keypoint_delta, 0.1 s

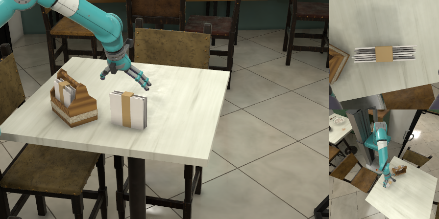R -120 634 1335, 15 92 36, 92 0 -38, 106, tips 0 -79 112, 10 78 113, -10 79 113. Camera 1554, 0 48 88, 100 -1 0

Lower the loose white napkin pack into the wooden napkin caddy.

R502517505t500500501i500499500m500500500
